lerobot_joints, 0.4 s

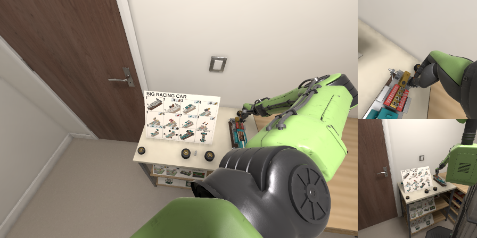R joints -62 89 70 -6 127, 277 -696 91, -1 -1 -100, 71 -71 0, 0, tips 15 37 124, 16 54 125, 6 44 74, -10 40 66. Torso joints 801. Base. Head -38 52. Camera 108 -44 749, 49 -38 -79, -61 -79 0
{"j1.pos": -62.1, "j2.pos": 88.8, "j3.pos": 70.4, "j4.pos": -6.0, "j5.pos": 127.0, "grip.pos": 0, "thumb_x.pos": 15.2, "thumb_y.pos": 36.9, "thumb_z.pos": 124.3, "index_x.pos": 16.4, "index_y.pos": 54.1, "index_z.pos": 124.8, "middle_x.pos": 6.3, "middle_y.pos": 43.8, "middle_z.pos": 74.3, "ring_x.pos": -9.8, "ring_y.pos": 40.3, "ring_z.pos": 65.9, "t1.pos": 800.7, "forward.pos": 0.0, "left.pos": 0.0, "turn_left.pos": 0.0, "pan.pos": -37.9, "tilt.pos": 52.1}

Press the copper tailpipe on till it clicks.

{"j1.pos": -62.1, "j2.pos": 88.7, "j3.pos": 70.6, "j4.pos": -6.1, "j5.pos": 127.0, "grip.pos": 1, "thumb_x.pos": 15.5, "thumb_y.pos": 36.7, "thumb_z.pos": 124.1, "index_x.pos": 15.2, "index_y.pos": 62.7, "index_z.pos": 127.1, "middle_x.pos": 6.3, "middle_y.pos": 43.8, "middle_z.pos": 74.4, "ring_x.pos": -9.9, "ring_y.pos": 40.3, "ring_z.pos": 66.0, "t1.pos": 816.6, "forward.pos": 0.1, "left.pos": 0.0, "turn_left.pos": 0.0, "pan.pos": -37.9, "tilt.pos": 52.1}
